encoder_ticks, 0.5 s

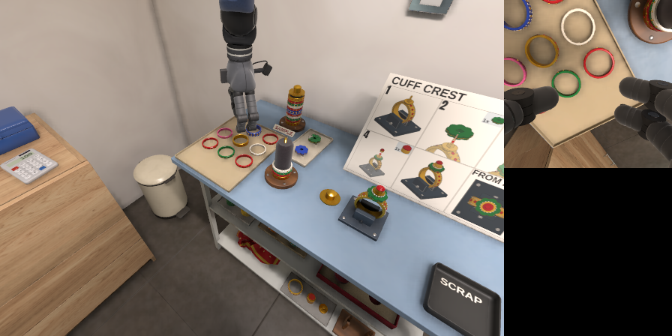R joints 122 0 -108 94 -69 31 -28, 678 215 151, -2 2 -100, -84 -55 1, 57, tips 0 -40 165, 15 39 167, -15 39 167. Torso joints 514. Camera 134 21 532, 68 20 -71, 28 -96 0
3432,2051,823,3118,1264,2402,1727,57,0,-40,165,15,39,167,-15,39,167,514

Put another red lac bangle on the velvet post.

3368,1921,805,2951,1252,2387,1881,56,0,-40,165,15,39,167,-15,39,167,513
